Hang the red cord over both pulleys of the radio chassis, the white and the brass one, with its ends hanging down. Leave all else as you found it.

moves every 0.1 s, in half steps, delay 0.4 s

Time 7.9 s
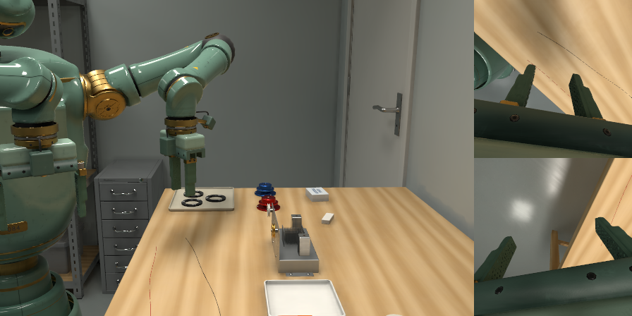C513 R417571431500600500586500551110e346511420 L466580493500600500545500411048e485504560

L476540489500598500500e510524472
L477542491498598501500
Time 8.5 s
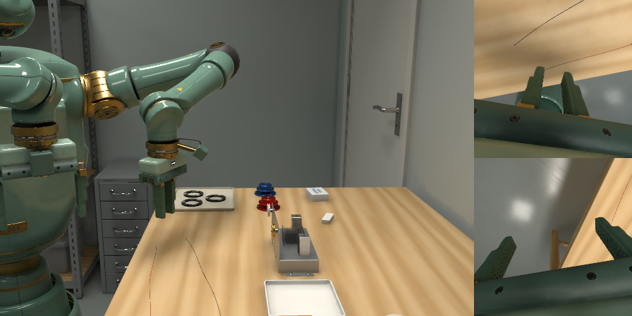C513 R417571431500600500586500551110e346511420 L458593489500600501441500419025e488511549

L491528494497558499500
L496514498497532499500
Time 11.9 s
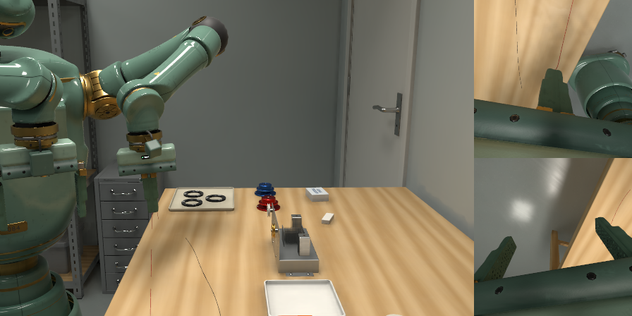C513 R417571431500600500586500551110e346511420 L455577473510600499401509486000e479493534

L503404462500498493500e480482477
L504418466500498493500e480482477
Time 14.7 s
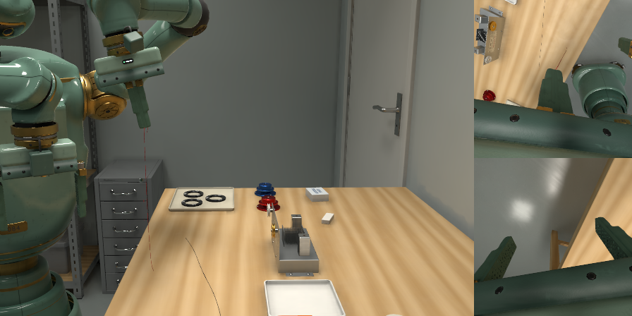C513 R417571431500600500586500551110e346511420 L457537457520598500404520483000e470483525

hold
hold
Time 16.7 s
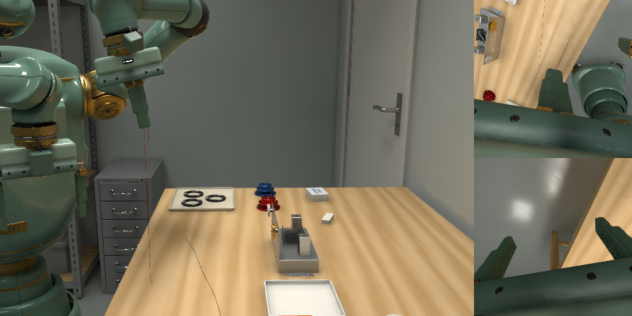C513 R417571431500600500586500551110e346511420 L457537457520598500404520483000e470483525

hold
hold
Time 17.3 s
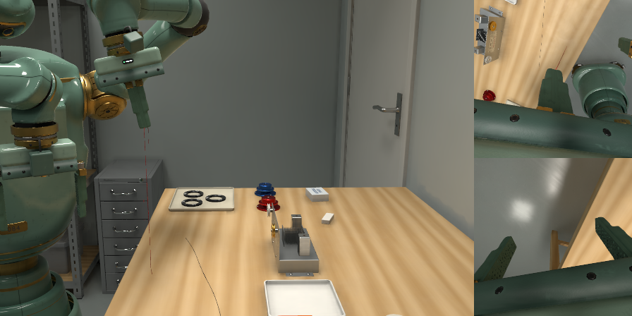C513 R417571431500600500586500551110e346511420 L457537457520598500404520483000e470483525

hold
L506500501
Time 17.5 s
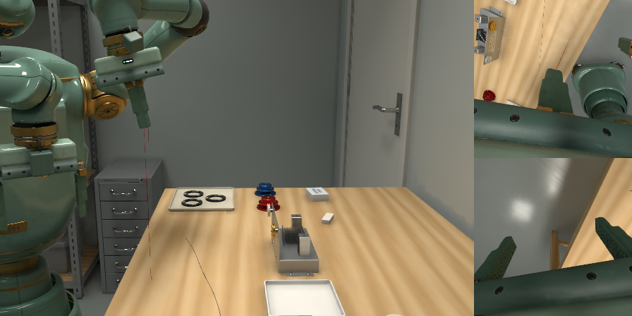C513 R417571431500600500586500551110e346511420 L457537457520598500404520483000e470483525

L514500503
L524500503
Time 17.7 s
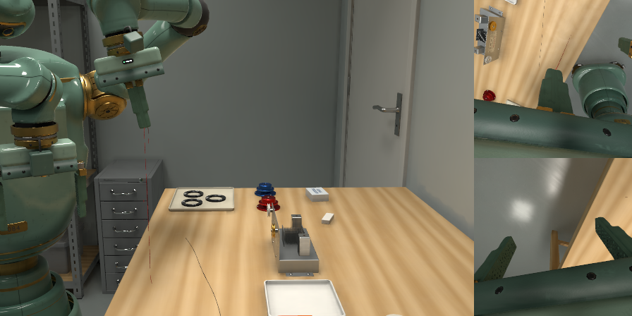C513 R417571431500600500586500551110e346511420 L457537457520598500404520483000e470483525

L535500506
L549500506
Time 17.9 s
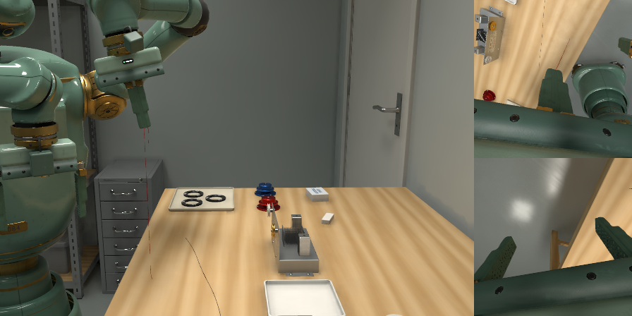C513 R417571431500600500586500551110e346511420 L457537457520598500404520483000e470483525

L564500506
L577500507
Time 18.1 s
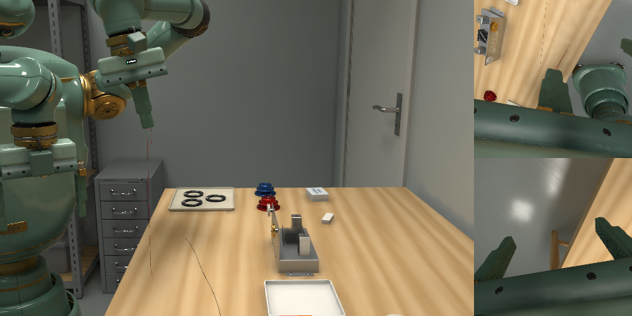C513 R417571431500600500586500551110e346511420 L460537457520598500404520482000e471484526

L588500509e527532518
L600500510499500498500
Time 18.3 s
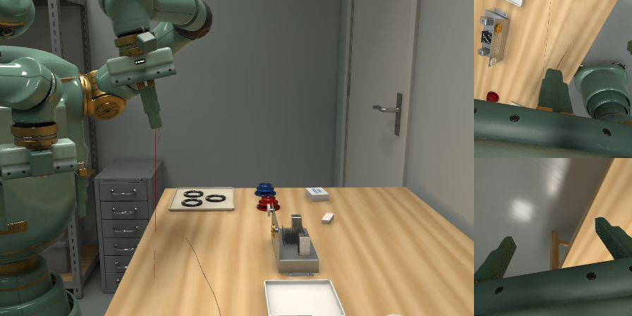C513 R417571431500600500586500551110e346511420 L465537458520598500404520483000e472486528

L606502511
L603502511
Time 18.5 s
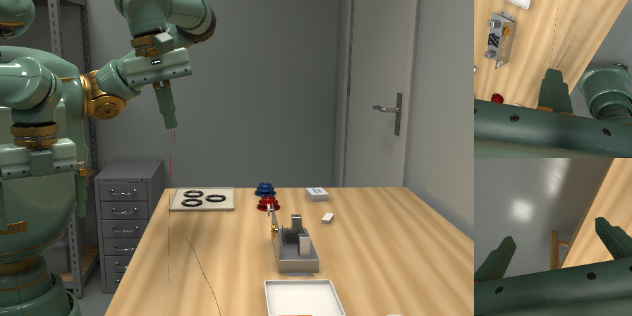C513 R417571431500600500586500551110e346511420 L473537459520598500404520483000e475488530

L595500509
L582500508
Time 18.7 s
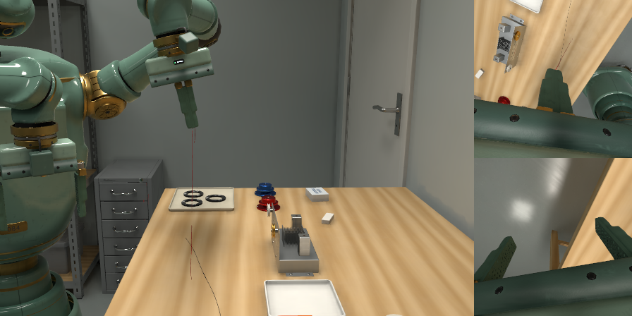C513 R417571431500600500586500551110e346511420 L484537460520598500404520482000e478492532

L569500507
L554500505
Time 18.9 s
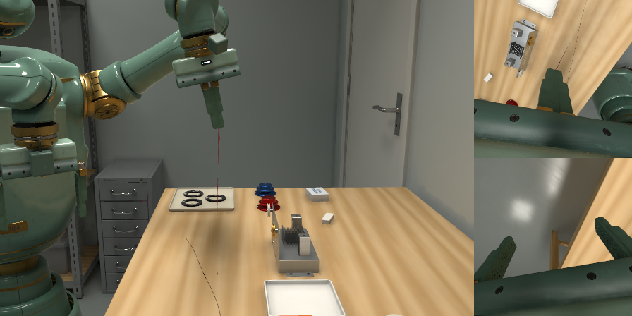C513 R417571431500600500586500551110e346511420 L495538461520598500404520482000e479495532

L541498504
L527498501
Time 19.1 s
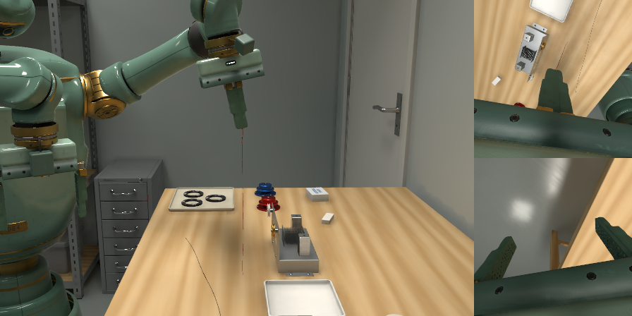C513 R417571431500600500586500551110e346511420 L504538462520598500404520482000e480497532

L517498501
hold
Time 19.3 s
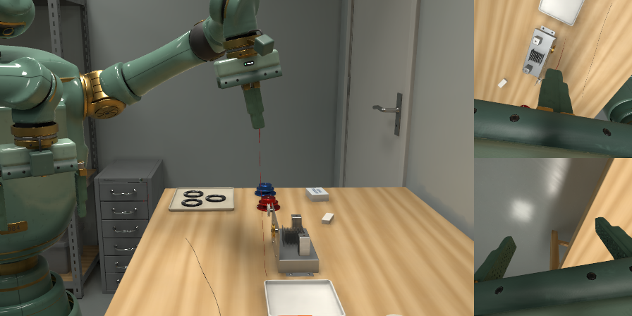C513 R417571431500600500586500551110e346511420 L511538463520598500404520482000e481498531

hold
hold
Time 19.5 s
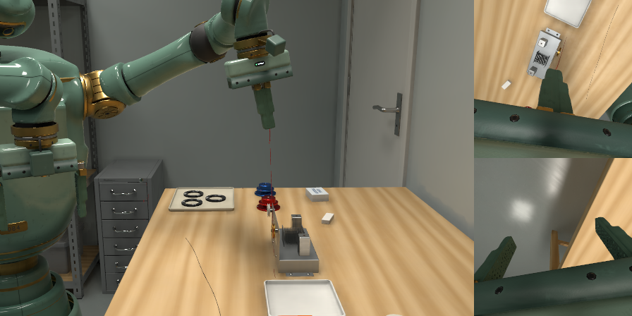C513 R417571431500600500586500551110e346511420 L514538463520598500404520483000e481499531

hold
hold
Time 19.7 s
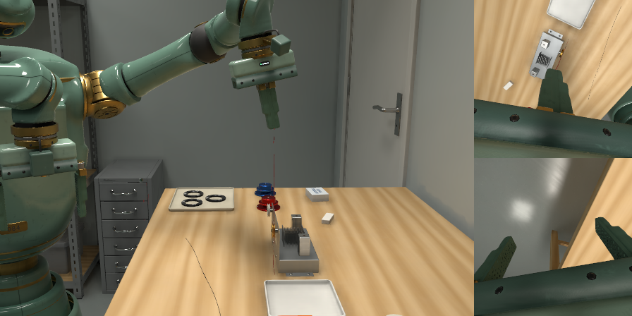C513 R417571431500600500586500551110e346511420 L515538463521598500404520482000e481499530

L498498501
hold
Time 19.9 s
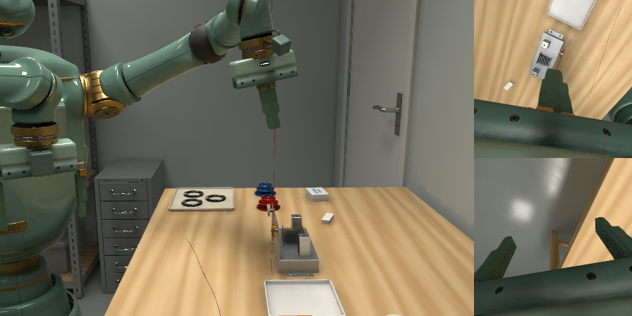C513 R417571431500600500586500551110e346511420 L515538463521598500404520482000e481499530

hold
L498498501
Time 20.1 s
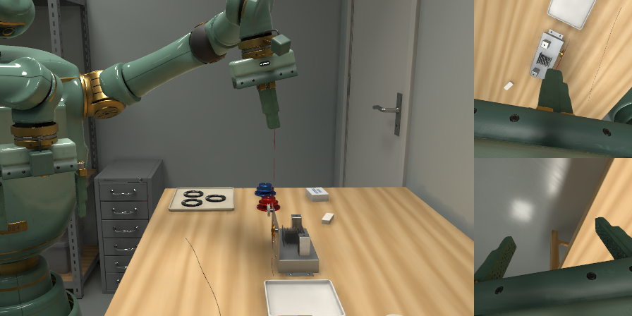C513 R417571431500600500586500551110e346511420 L515538463521598500404521482000e481499530

hold
hold
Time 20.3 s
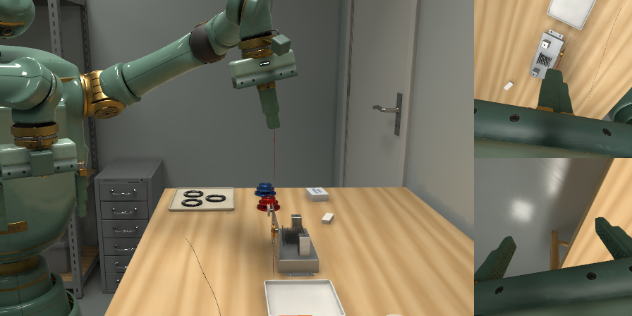C513 R417571431500600500586500551110e346511420 L515538463521598500404521482000e481499530

hold
hold
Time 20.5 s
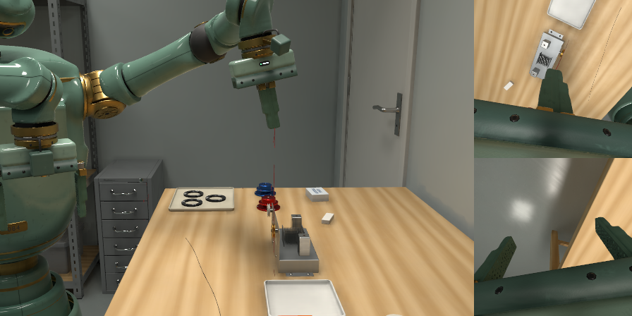C513 R417571431500600500586500551110e346511420 L515538463521598500404521482000e481499530

hold
hold
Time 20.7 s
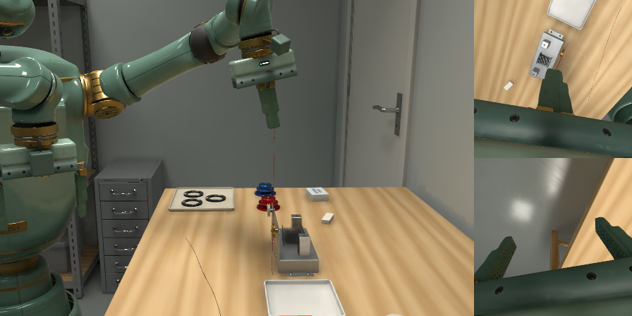C513 R417571431500600500586500551110e346511420 L515538463521598500404520482000e481499530

hold
hold
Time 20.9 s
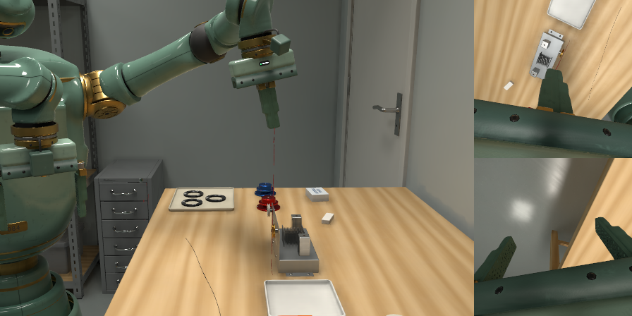C513 R417571431500600500586500551110e346511420 L515538463521598500404521482000e481499530

hold
hold
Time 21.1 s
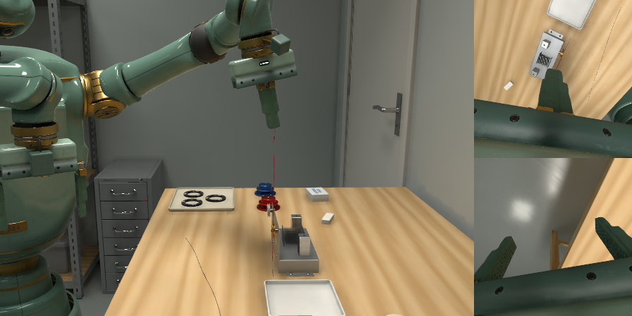C513 R417571431500600500586500551110e346511420 L515538463521598500404521482000e481499530

hold
hold
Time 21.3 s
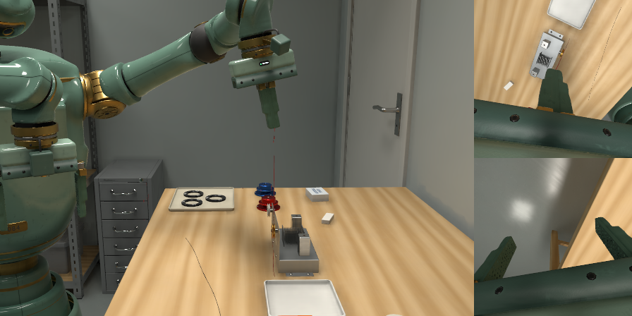C513 R417571431500600500586500551110e346511420 L515538463521598500404521482000e481499530

hold
hold
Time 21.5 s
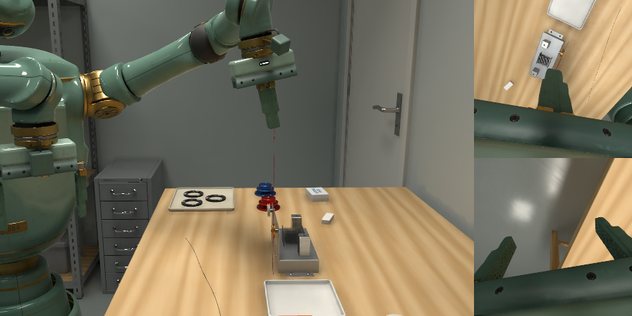C513 R417571431500600500586500551110e346511420 L515538463521598500404521482000e481499530

hold
hold
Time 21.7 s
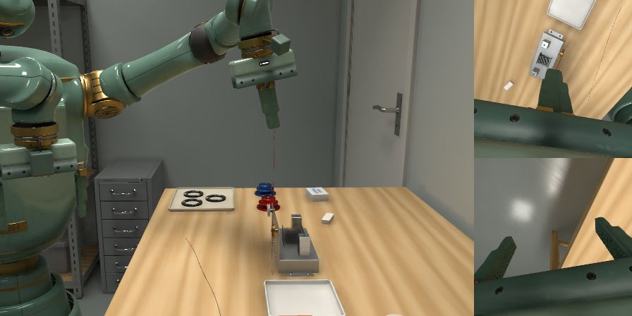C513 R417571431500600500586500551110e346511420 L515538463521598500404521482000e481499530

hold
hold
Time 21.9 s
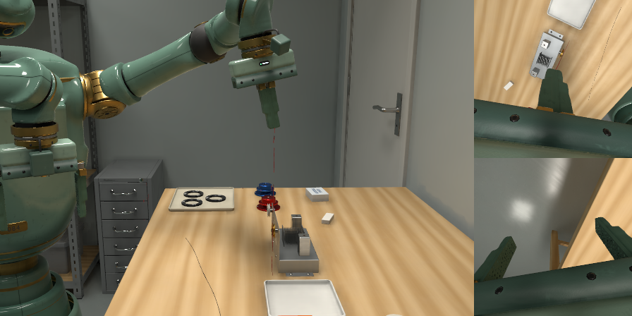C513 R417571431500600500586500551110e346511420 L515538463521598500404521482000e481499530

hold
hold
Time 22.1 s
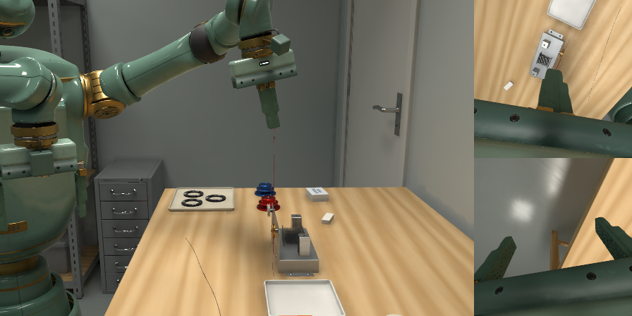C513 R417571431500600500586500551110e346511420 L515538463521598500404521482000e481499530

hold
hold
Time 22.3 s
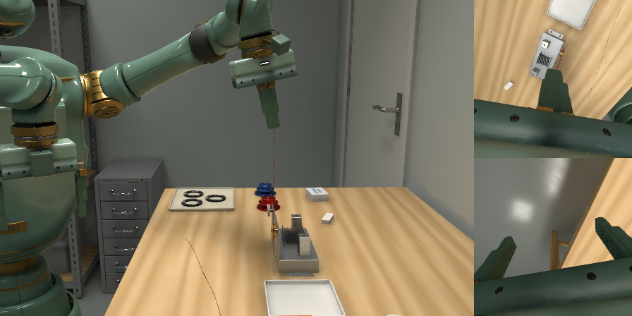C513 R417571431500600500586500551110e346511420 L515538463521598500404521482000e481499530

hold
hold
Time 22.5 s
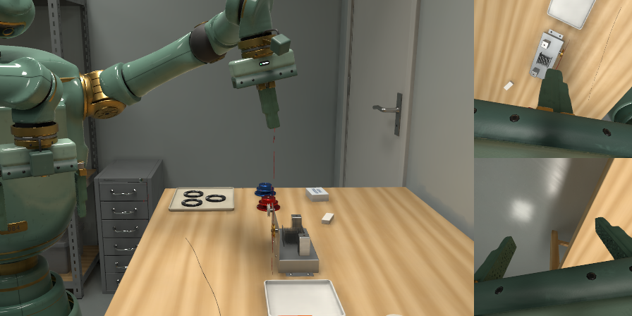C513 R417571431500600500586500551110e346511420 L515538463521598500404521482000e481499530

hold
hold
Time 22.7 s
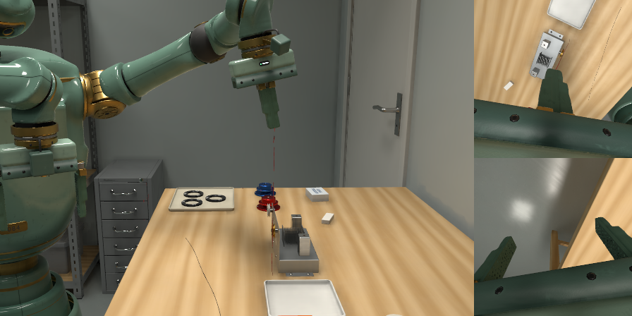C513 R417571431500600500586500551110e346511420 L515538463521598500404521482000e481499530

hold
hold
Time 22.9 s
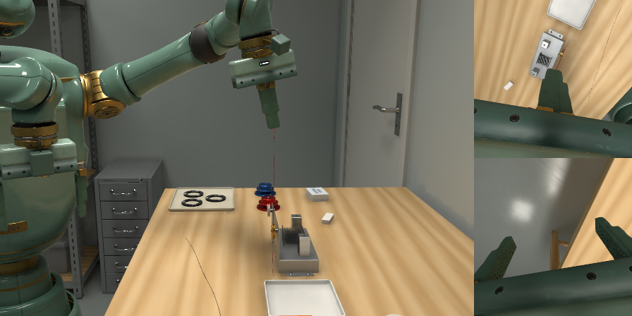C513 R417571431500600500586500551110e346511420 L515538463521598500404521482000e481499530

hold
hold
hold
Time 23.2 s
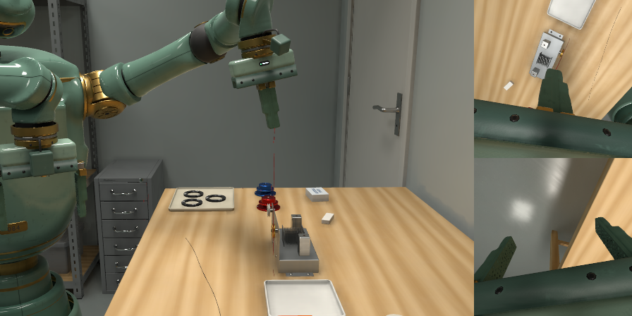C513 R417571431500600500586500551110e346511420 L515538463521598500404521482000e481499530

hold
hold
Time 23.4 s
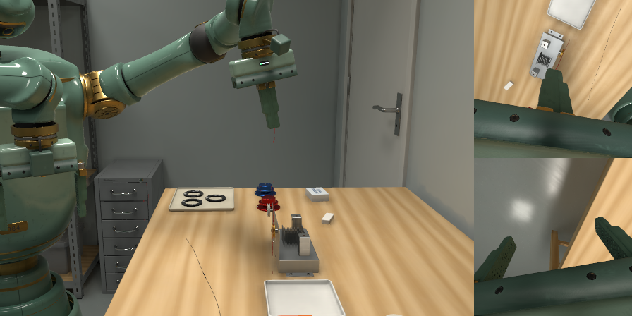C513 R417571431500600500586500551110e346511420 L515538463521598500404521482000e481499530

hold
hold
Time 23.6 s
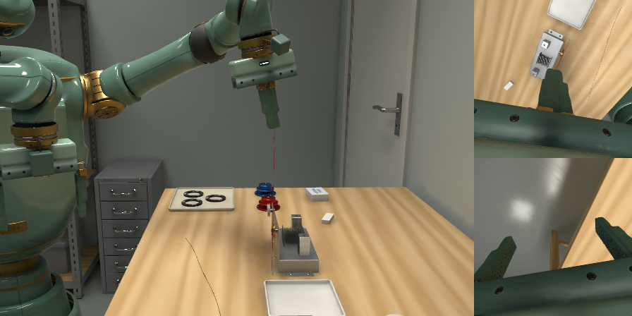C513 R417571431500600500586500551110e346511420 L515538463521598500404521482000e481499530

hold
hold
hold
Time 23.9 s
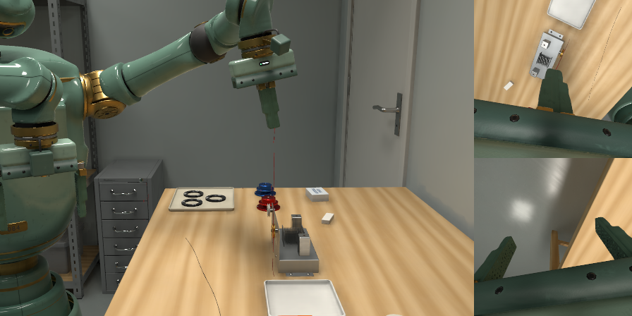C513 R417571431500600500586500551110e346511420 L515538463521598500404521482000e481499530

L501498504
L501498509
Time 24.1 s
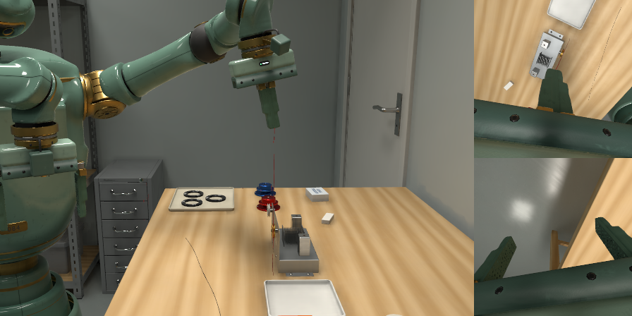C513 R417571431500600500586500551110e346511420 L515538463521598500404521482000e481499530

L499498510
L501498509
L501498509
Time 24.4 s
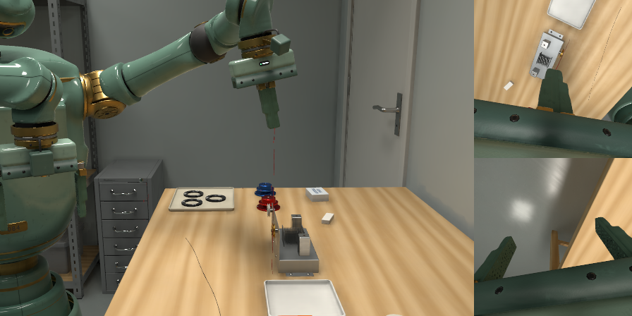C513 R417571431500600500586500551110e346511420 L515538463521598500404521482000e481499531

L501498509
L501498509
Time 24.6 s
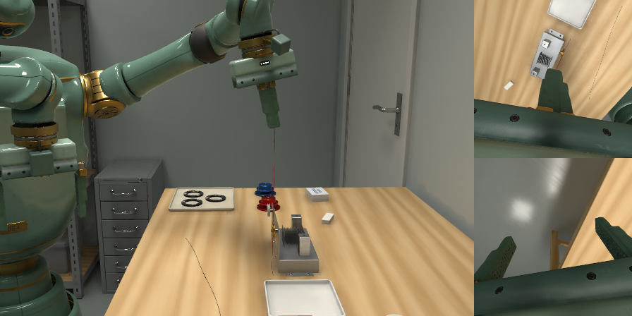C513 R417571431500600500586500551110e346511420 L515538464521598500404521482000e481499532

L501498509
L499500510e506508508
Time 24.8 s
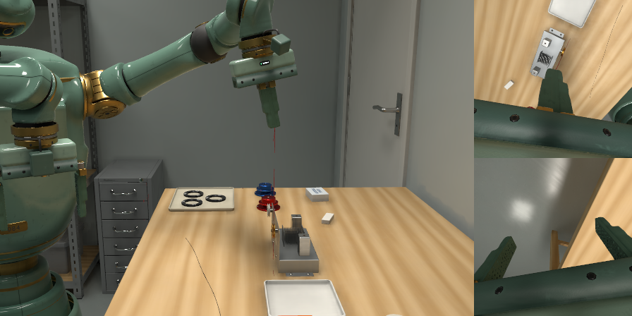C513 R417571431500600500586500551110e346511420 L515538465521598500404521482000e481499532

L499500513
L499500513
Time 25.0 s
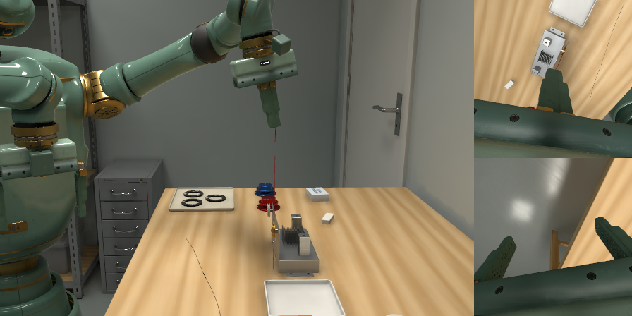C513 R417571431500600500586500551110e346511420 L516538466521598500404521482000e482499533

L498498516
L499498517
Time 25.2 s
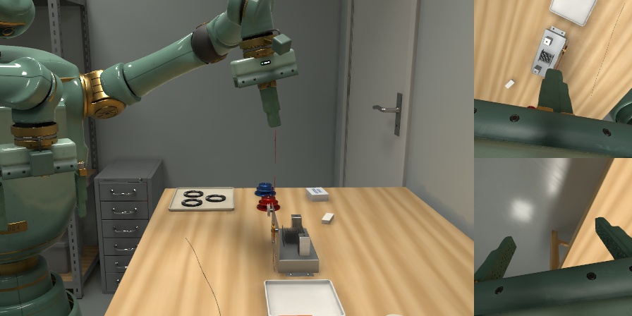C513 R417571431500600500586500551110e346511420 L516538467521598500404521482000e482499534

L498498516
L499498510
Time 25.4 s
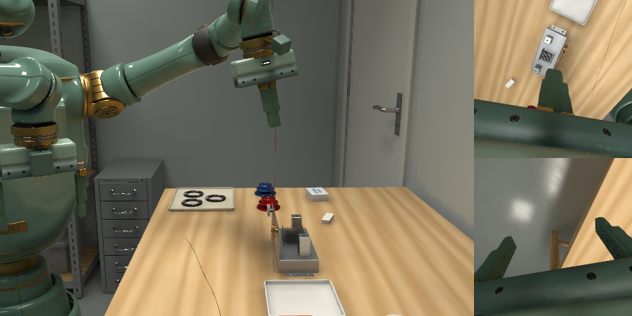C513 R417571431500600500586500551110e346511420 L516538468521598500404521482000e483500536

hold
hold
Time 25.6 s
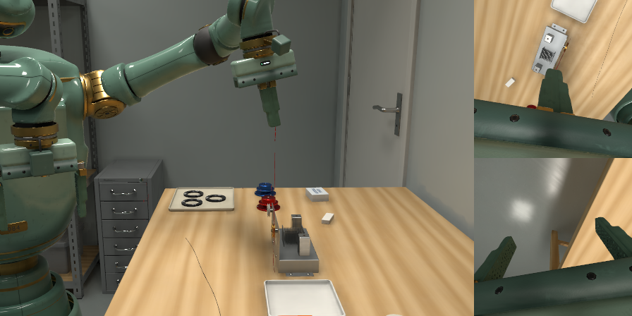C513 R417571431500600500586500551110e346511420 L516538470521598500404521482000e483500537

L498500501
hold
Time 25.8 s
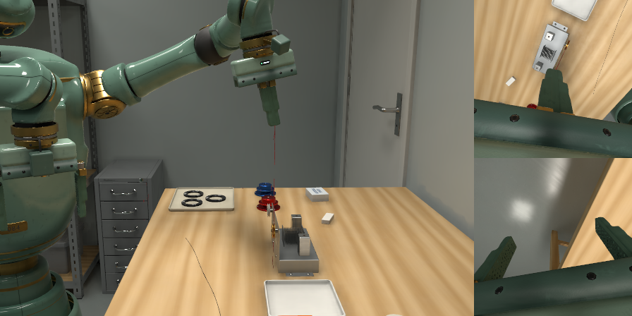C513 R417571431500600500586500551110e346511420 L516538471521598500404521482000e483500539

hold
L498498501
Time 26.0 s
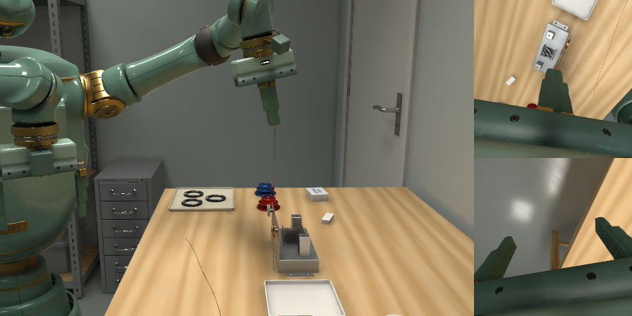C513 R417571431500600500586500551110e346511420 L516538471521598500404520482000e483500538

hold
hold
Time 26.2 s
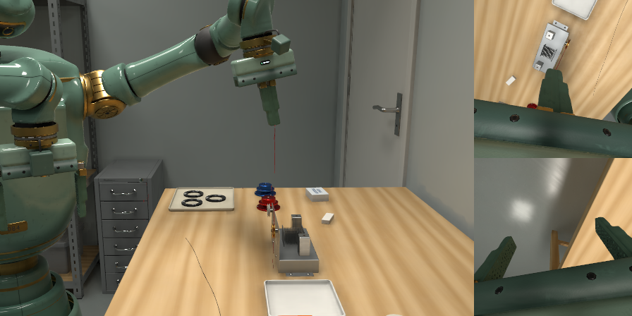C513 R417571431500600500586500551110e346511420 L516538471521598500404520482000e483500539

hold
hold
